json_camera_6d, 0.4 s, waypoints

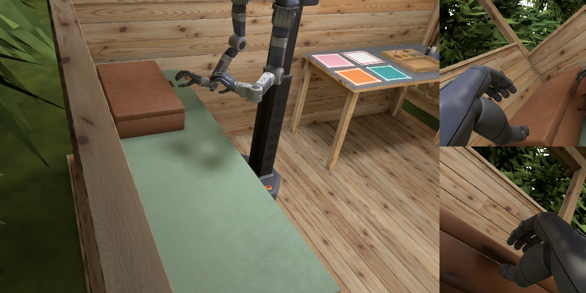R -249 -394 2315, -90 42 -16, -22 -72 -66, 32, tips 15 24 125, 21 70 125, 4 71 126, -13 71 122, -27 72 110. L -11 -310 1912, -66 21 72, 44 88 15, 55, tips 15 -12 124, 21 -82 125, 4 -82 125, -12 -82 121, -27 -81 111. Base. Camera 1165, 9 -81 -58
{"right": {"position": [-0.249, -0.394, 2.315], "rotation": [0.387, 0.557, -0.735, -0.221, -0.718, -0.660], "gripper": 0.032, "thumb": [0.015, 0.024, 0.125], "index": [0.021, 0.070, 0.125], "middle": [0.004, 0.071, 0.126], "ring": [-0.013, 0.071, 0.122], "little": [-0.027, 0.072, 0.110]}, "left": {"position": [-0.011, -0.310, 1.912], "rotation": [0.607, -0.415, 0.678, 0.442, 0.885, 0.145], "gripper": 0.055, "thumb": [0.015, -0.012, 0.124], "index": [0.021, -0.082, 0.125], "middle": [0.004, -0.082, 0.125], "ring": [-0.012, -0.082, 0.121], "little": [-0.027, -0.081, 0.111]}, "base": [0.000, 0.000, 0.000]}

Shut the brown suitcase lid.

{"right": {"position": [-0.246, -0.395, 2.316], "rotation": [0.386, 0.558, -0.735, -0.220, -0.718, -0.660], "gripper": 0.032, "thumb": [0.015, 0.024, 0.125], "index": [0.021, 0.071, 0.125], "middle": [0.004, 0.071, 0.126], "ring": [-0.013, 0.071, 0.122], "little": [-0.027, 0.072, 0.109]}, "left": {"position": [-0.011, -0.309, 1.912], "rotation": [0.607, -0.415, 0.678, 0.443, 0.885, 0.146], "gripper": 0.056, "thumb": [0.015, -0.011, 0.124], "index": [0.021, -0.082, 0.125], "middle": [0.004, -0.082, 0.125], "ring": [-0.013, -0.082, 0.122], "little": [-0.027, -0.084, 0.109]}, "base": [0.000, 0.000, -0.001]}
